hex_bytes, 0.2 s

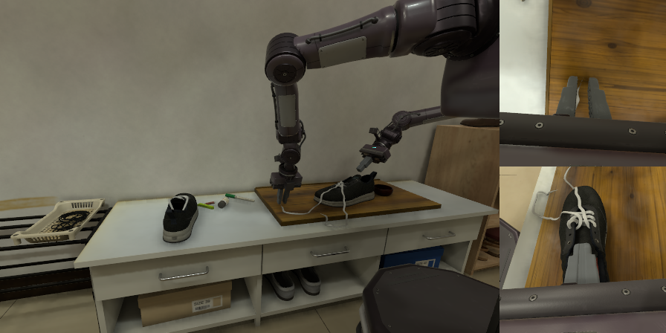R 476 253 976, -70 64 -31, -40 0 91, 0. L 135 364 877, -7 96 26, 97 0 26, 13. Base. Camera 808, 1 25 97, 100 -2 0

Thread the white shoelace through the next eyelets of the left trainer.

800800800800800800FFE73C8F970785C88B724E15800800800
